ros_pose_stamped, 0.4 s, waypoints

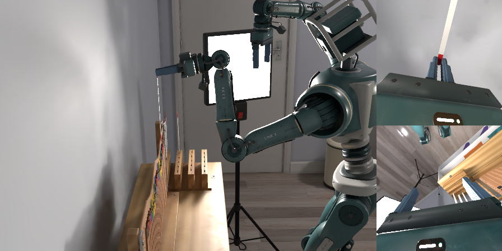R 352 -6 427, 0 0 -100, 0 100 0, 110. L 553 420 466, 87 46 -18, -47 88 0, 10. Base. Camera -302 1728 849, 47 -81 -35, -87 -49 -3
right_pose: {position: {x: 0.3524, y: -0.0057, z: 0.4268}, orientation: {x: 0.001, y: 1.000, z: 0.001, w: 0.000}}
right_gripper: {position: 0.1100}
left_pose: {position: {x: 0.5533, y: 0.4202, z: 0.4663}, orientation: {x: -0.188, y: 0.743, z: 0.155, w: 0.623}}
left_gripper: {position: 0.0098}
base: {forward: 0.0000, left: 0.0000, turn_left: 0.000}

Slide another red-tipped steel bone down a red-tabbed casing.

right_pose: {position: {x: 0.3525, y: -0.0058, z: 0.4271}, orientation: {x: 0.001, y: 1.000, z: 0.001, w: 0.000}}
left_pose: {position: {x: 0.5535, y: 0.4198, z: 0.4518}, orientation: {x: -0.188, y: 0.743, z: 0.155, w: 0.623}}
left_gripper: {position: 0.0094}
base: {forward: 0.0001, left: 0.0000, turn_left: 0.000}
